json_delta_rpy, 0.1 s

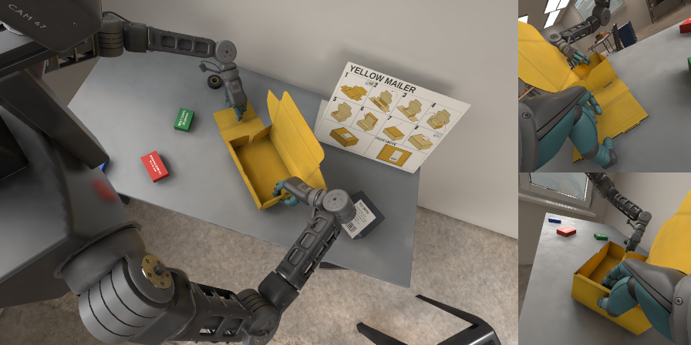R 452 -251 55, -27 10 -96, 11 99 7, 3, tips 18 42 122, 25 61 124, 8 59 123, -10 44 55. L 542 117 3, -3 -14 -99, 20 97 -15, 31, tips 16 -15 108, 16 -78 108, 6 -44 74, -10 -41 66. Base. Camera 163 -304 913, 31 18 -93, 77 -62 14

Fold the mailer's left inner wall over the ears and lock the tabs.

{"right": {"grip": 0.00, "middle": {"middle_x": -0.3, "middle_y": -2.0, "middle_z": -0.1}}, "left": {"position": {"x": -0.6, "y": -2.8, "z": 8.1}, "rotation": {"roll": -2.0, "pitch": 0.6, "yaw": 0.0}, "grip": 0.30, "thumb": {"thumb_x": -0.5, "thumb_y": -1.1, "thumb_z": 0.2}}}
